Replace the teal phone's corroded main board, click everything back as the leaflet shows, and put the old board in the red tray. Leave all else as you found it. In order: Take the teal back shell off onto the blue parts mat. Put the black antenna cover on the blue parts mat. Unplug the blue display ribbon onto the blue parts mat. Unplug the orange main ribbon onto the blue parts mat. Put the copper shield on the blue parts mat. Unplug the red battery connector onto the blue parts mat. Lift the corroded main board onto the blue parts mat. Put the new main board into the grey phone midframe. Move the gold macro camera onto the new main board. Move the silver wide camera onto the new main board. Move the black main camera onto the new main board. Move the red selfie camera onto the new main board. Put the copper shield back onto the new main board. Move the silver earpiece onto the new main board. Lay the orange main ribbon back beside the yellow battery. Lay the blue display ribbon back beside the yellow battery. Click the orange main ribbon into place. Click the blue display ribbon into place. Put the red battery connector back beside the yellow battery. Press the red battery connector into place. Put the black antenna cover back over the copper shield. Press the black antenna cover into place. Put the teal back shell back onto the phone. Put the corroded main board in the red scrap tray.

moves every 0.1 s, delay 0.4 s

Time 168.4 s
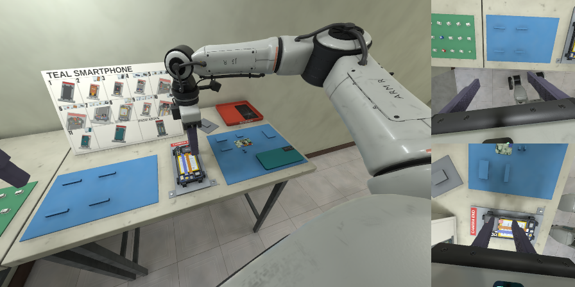C542 R485586340500600500529500404050e557515326 L406552275500600500588500547128e389490202 E472542

R561500501e552512480
R561501501499499499500e550515476
R561500501
R561500501
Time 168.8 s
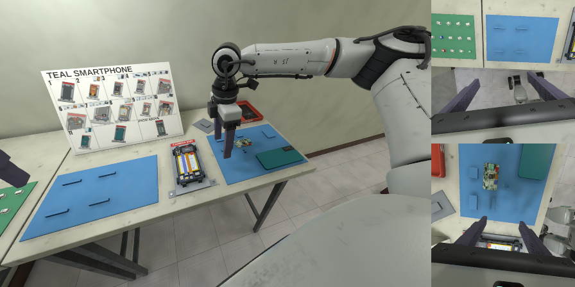C542 R511586340499600501529501404086e582516322 L406552275500600500588500547128e389491202 E472542

R560502501
R556508501
R549515500
R531521500
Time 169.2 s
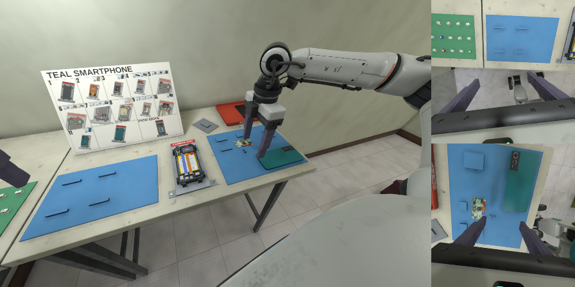C542 R538586340499600500530501405090e605522311 L406552275500600500588500548128e389491202 E472542

R513521500
R503514501
hold
R500500500
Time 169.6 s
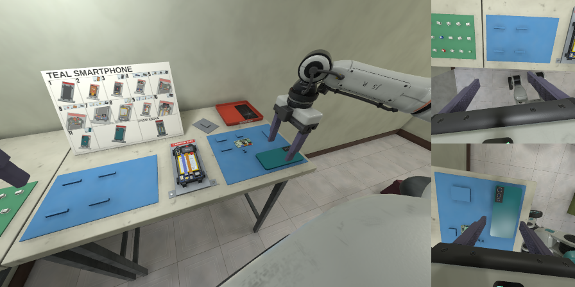C542 R560590340499600500530500405090e620533297 L406552275500600500588500548128e389490202 E472542

hold
hold
hold
R500504500
R500508500
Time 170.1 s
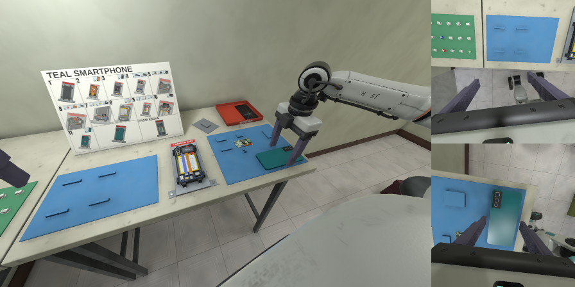C542 R562595340500600500530500405090e622535295 L406552275500600500588500548128e389490202 E472542

R501508500
R500506501
hold
R500501500
hold
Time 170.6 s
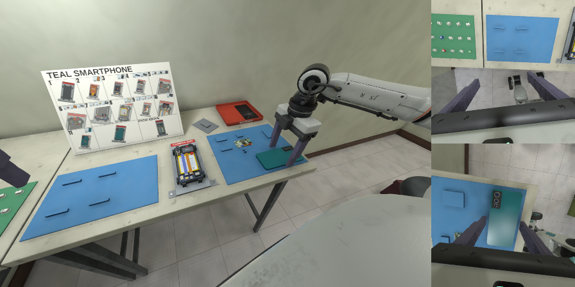C542 R562597340500600500530500405090e622535295 L406552275500600500588500548128e389490202 E472542

hold
R500500500500499500460
R500500500500499500460
R500500500500500500460
R500500500500500500460
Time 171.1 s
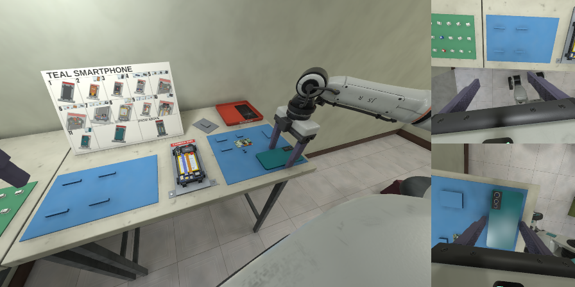C542 R562599340500600500530500405090e622536295 L406552275500600500588500548128e389490202 E472542

R500500500500500500490
R500500500500500500490
R500499500500500500490
R500498500
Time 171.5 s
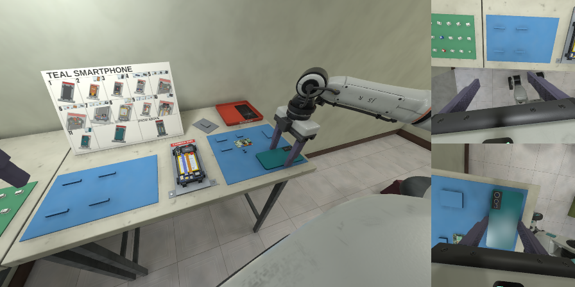C542 R562599340500600500531500405077e622536295 L406552275500600500588500548128e389490202 E472542

R500496500
R500493500
R499490500
R496481500
R490473499500498500500
R476477498500488500500
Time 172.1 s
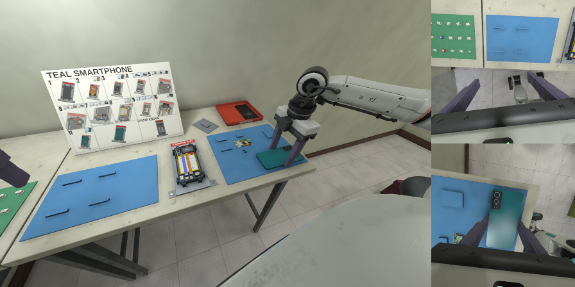C542 R562598340500600500531500405077e622536295 L406552275500600500588500548128e389490202 E472542

R463486496500478499500e480480523
R453494495500473499500e472476528
R447498495500471501500e466477529
R446501494499471501500e463480528
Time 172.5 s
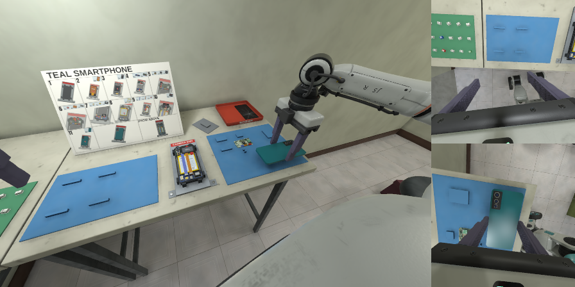C542 R560590340499600500532500405077e621534297 L406552275500600500588500548128e389490202 E472542

R445501494500471501500
R445500495500471501500
R445500495500471501500
R445500494500471501500
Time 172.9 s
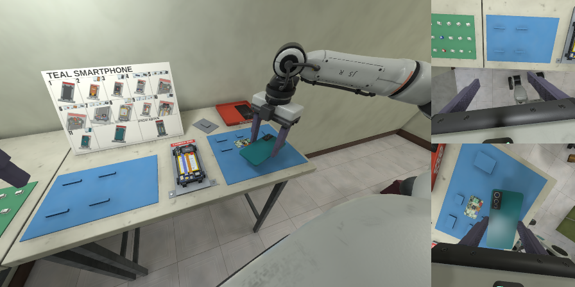C542 R540586338501600500565500424077e609524309 L406552275500600500588500548128e389490202 E472542

R445500494500471501500e452491515
R446500495500471501500e451492511
R447501495500471501500
R451501495500471501500
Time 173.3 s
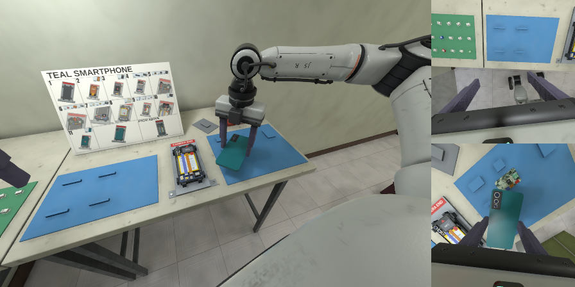C542 R516586336501600500592499460077e589518320 L406552275500600500588500548128e389490202 E472542

R459503496500473501500
R470508497501483501500
R481512499501494501500
R491508500
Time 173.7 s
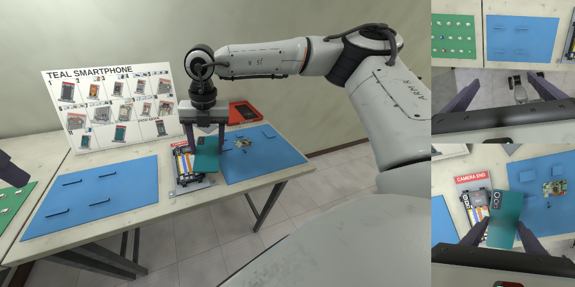C542 R492586333501600499600499505077e566515326 L406552275500600500588500548128e389490202 E472542

hold
hold
R500503500
R500506500
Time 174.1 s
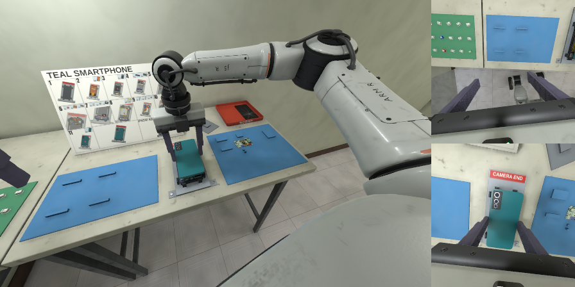C542 R478589332501600500595499531077e553517327 L406552275500600500588500548128e389490202 E472542

R500507500500499500500
R500507500
R501506500
R501505500
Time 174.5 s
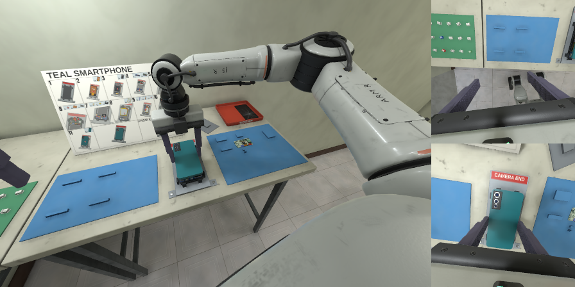C542 R477590332500600500595500531077e552518327 L406552275500600500588500548128e389490202 E472542

R500507500
R500511500
R500515500
R500519500
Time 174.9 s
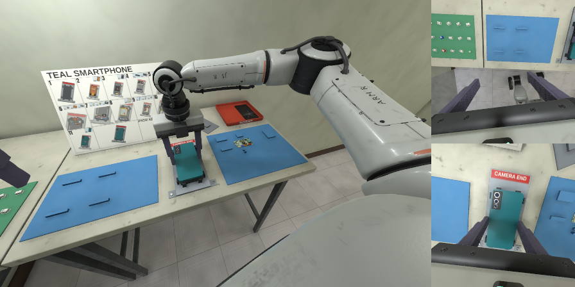C542 R478593332500600500595500532077e552519327 L406552275500600500588500548128e389490202 E472542

R500519500
R501516500
R501510500
R500505500
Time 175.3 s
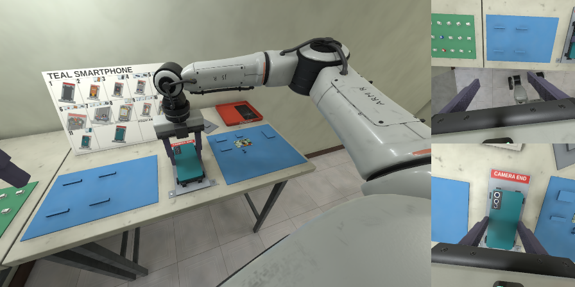C542 R477594333500600501595500532078e552520328 L406552275500600500588500547128e389491203 E472542

R500504500
hold
hold
hold
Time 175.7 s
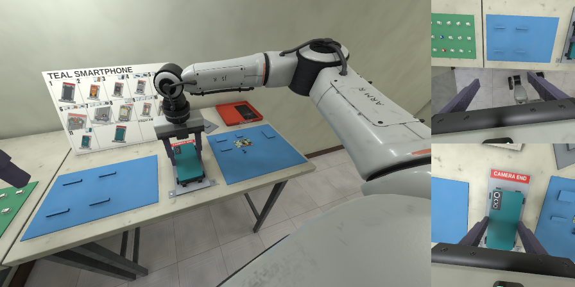C542 R477594333500600501595500531077e552520328 L406552275500600500588500548128e389491202 E472542

R500501500
R500500500
R500505500499500500500e500499500
R500510500
R500515500
R500520500
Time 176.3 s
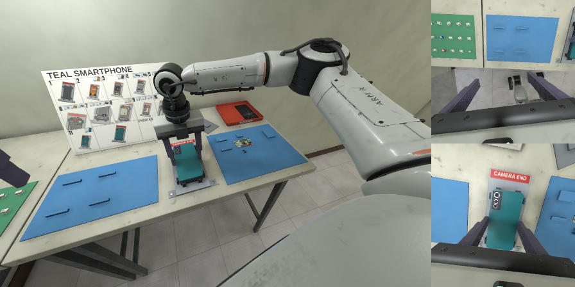C542 R477594332500600501595500531077e552520328 L406552275500600500588500548128e389490202 E472542

R501521500
R501519500
R501512500
R501505500
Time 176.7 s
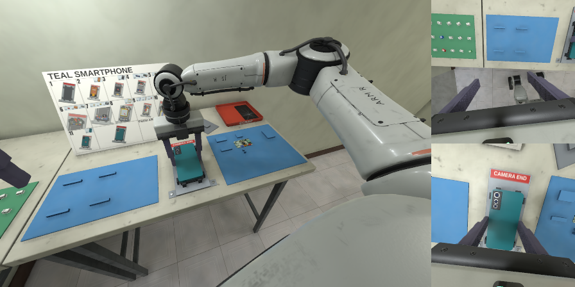C542 R477595333500600501595500531077e552520328 L406552275500600500588500547128e389491203 E472542

R501503500
hold
R500503500
hold
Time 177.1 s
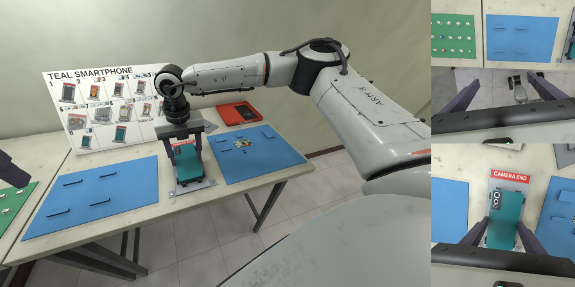C542 R477595333500600501595500531077e552520328 L406552275500600500588500548128e389491203 E472542

hold
R500501500
R500499500
R500498500
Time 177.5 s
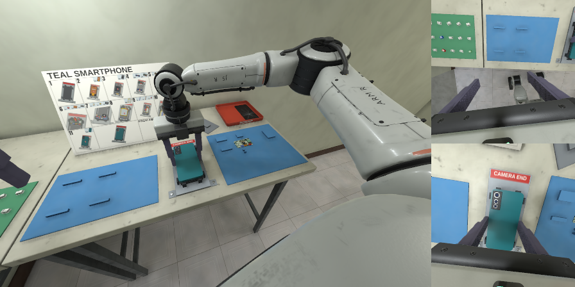C542 R477595332500600501595500531077e552520328 L406552275500600500588500548128e389491202 E472542

R500497501
R500497501
R501498500
R501499499500501500500
hold
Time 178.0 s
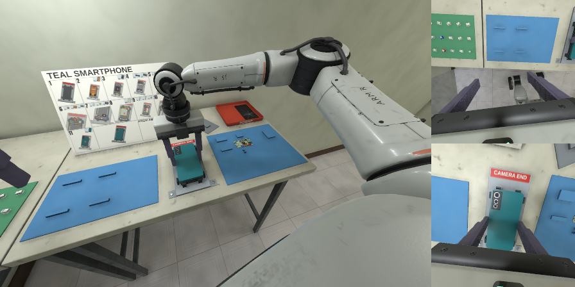C542 R478594332500600500595500532077e552520327 L406552275500600500588500547128e389491202 E472542

hold
hold
R500502500
R500503500501500500500
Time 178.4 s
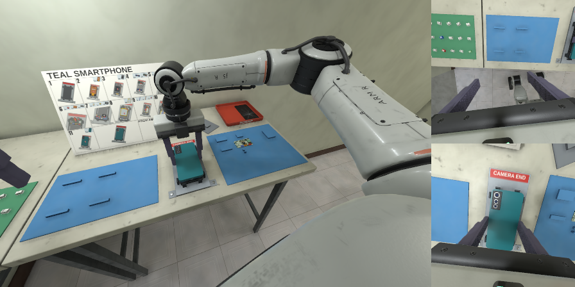C542 R478593332500600500595500531077e553519327 L406552275500600500588500548128e389490202 E472542

R500504500
R499504500
R500506500
R500510500
R500514500
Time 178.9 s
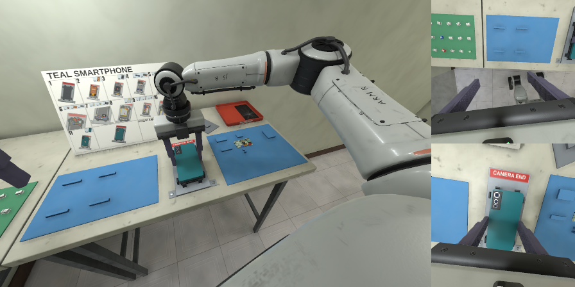C542 R478594332500600501595500531077e553519327 L406552275500600500588500548128e389491202 E472542

R501518500
R501518500
R501516500
R501511500
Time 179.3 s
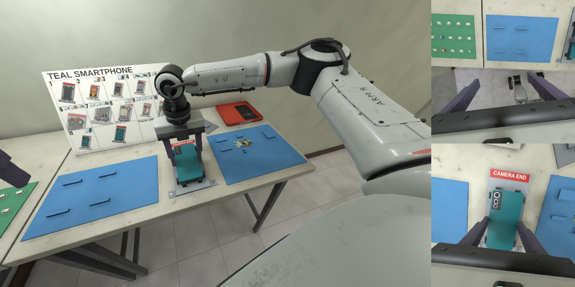C542 R477595332499600502595500531077e552520328 L406552275500600500588500547128e389491202 E472542

R500506500
R500504500
hold
hold
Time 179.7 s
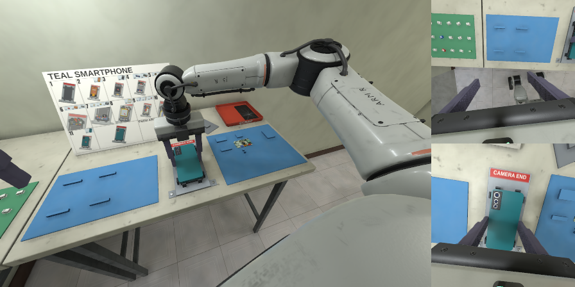C542 R477595332499600502595500531077e552520328 L406552275500600500588500547128e389491203 E472542

hold
R500500500500500500500
hold
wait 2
R500500500500500500513
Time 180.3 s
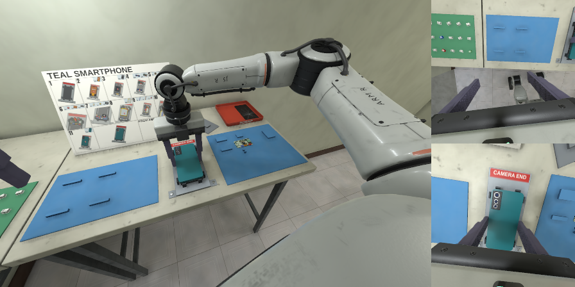C542 R478595332500600501595500531077e553520328 L406552275500600500588500548128e389491202 E472542

hold
hold
hold
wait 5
R500498500
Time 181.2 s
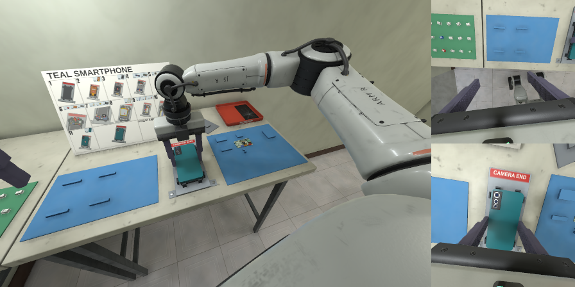C542 R478595332499600502595500531077e553520328 L406552275500600500588500547128e389490202 E472542

R500495500
R500492500
R500490500
R500493500
hold
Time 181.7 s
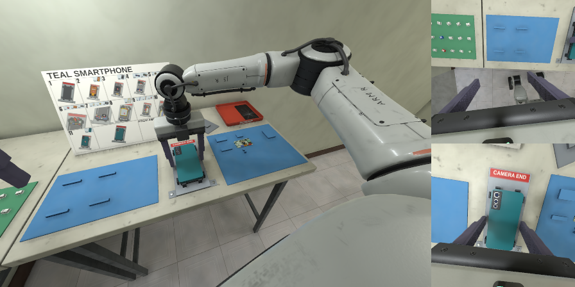C542 R478595332499600502595500531090e553520327 L406552275500600500588500547128e389491202 E472542

R500500500
hold
R501499501500500500460
R507493504500500500460
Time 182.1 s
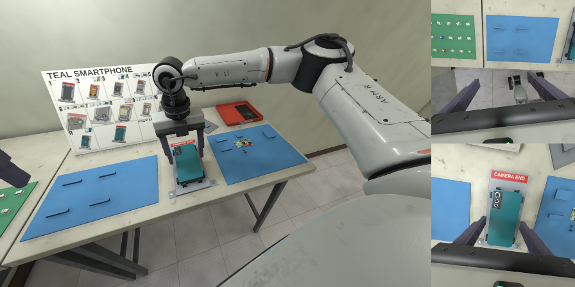C542 R478591332499600502595500531090e553518327 L406552275500600500588500548128e389491202 E472542

R516485508501500500460
R531487517506500502500
R544494526512500504460
R551498529514500504462
R552499529513501504500e558503486
R552499529512501503500
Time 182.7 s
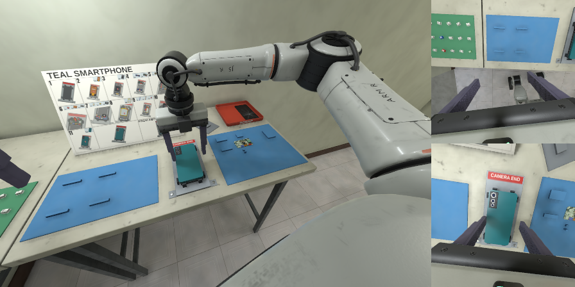C542 R481588333499600502595500531078e557517327 L406552275500600500588500548128e389491202 E472542

R551499529512501503500
R551499529512501503500
R551499528512500503500
R547506526511500503500
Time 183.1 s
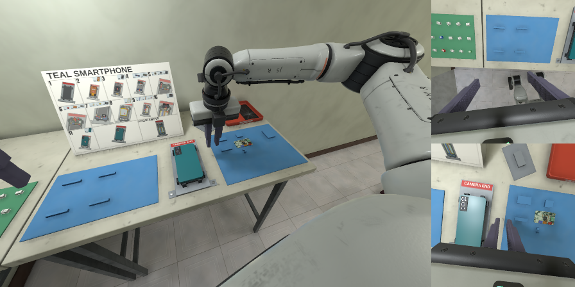C542 R499586344494598519595500530019e582518323 L406552275500600500588500547128e389491202 E472542

R541516523510501502500
R527521515506501501500
R511521506
R502515501
